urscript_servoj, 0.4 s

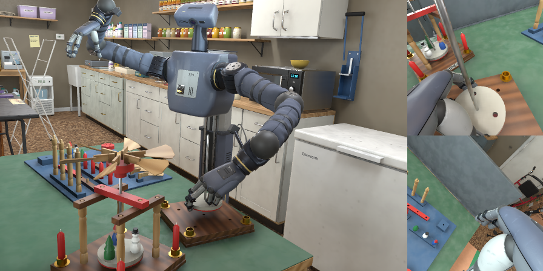R joints 114 56 -69 114 88 -102 57, 461 -228 412, 0 0 -100, 100 0 0, 96, tips 15 -12 123, 21 106 124, 4 106 125, -13 107 122, -28 104 102. L joints 60 70 -68 57 127 -60 -34, 558 501 67, -10 -42 -90, -97 23 0, 88, tips 16 6 124, 24 -97 125, 6 -97 125, -10 -43 56, -22 -42 51. Torso joints 695. Base. Camera 1237 1057 466, -74 -63 -24, -66 75 5
servoj([1.9964, 0.9694, -1.2056, 1.9912, 1.5316, -1.7882, 0.9957]) # right
rq_move(0) # right
set_thumb([0.015, -0.012, 0.123]) # right
set_index([0.021, 0.106, 0.124]) # right
set_middle([0.004, 0.106, 0.125]) # right
set_ring([-0.013, 0.107, 0.122]) # right
set_little([-0.028, 0.104, 0.102]) # right
servoj([1.0489, 1.2137, -1.1863, 0.9981, 2.2218, -1.0453, -0.5984]) # left
rq_move(21) # left
set_thumb([0.016, 0.006, 0.124]) # left
set_index([0.024, -0.097, 0.125]) # left
set_middle([0.006, -0.097, 0.125]) # left
set_ring([-0.010, -0.043, 0.056]) # left
set_little([-0.022, -0.042, 0.051]) # left
set_torso([0.695])
set_base([0.000, 0.000, 0.0000])

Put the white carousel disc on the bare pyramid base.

servoj([1.0285, 1.2046, -1.1819, 0.9878, 2.2300, -1.0352, -0.6158]) # left
rq_move(61) # left
set_thumb([0.017, -0.011, 0.127]) # left
set_index([0.023, -0.087, 0.126]) # left
set_middle([0.006, -0.089, 0.125]) # left
set_little([-0.021, -0.042, 0.051]) # left
set_base([0.000, 0.000, 0.0001])
